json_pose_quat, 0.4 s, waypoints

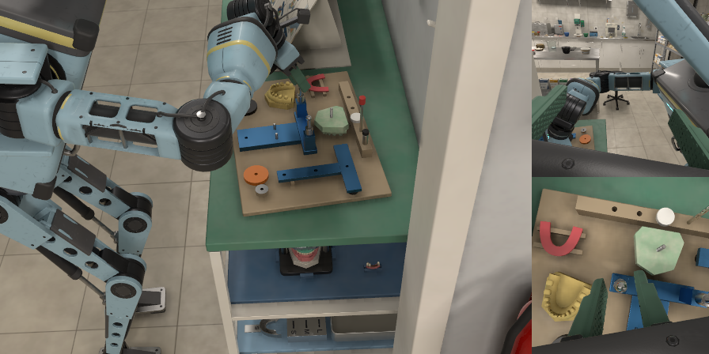R 563 -24 113, 44 8 -89, 45 -88 14, 30. L 371 193 448, -14 -99 -7, -97 15 -18, 110. Camera 514 -1193 990, -3 71 -70, 100 -3 -6
{"right": {"position": [0.563, -0.024, 0.113], "rotation": [0.015, 0.942, 0.244, 0.230], "gripper": 0.030}, "left": {"position": [0.371, 0.193, 0.448], "rotation": [0.473, 0.426, -0.595, 0.492], "gripper": 0.110}}

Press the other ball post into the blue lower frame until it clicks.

{"right": {"position": [0.564, -0.024, 0.132], "rotation": [-0.017, 0.928, 0.231, 0.290]}}
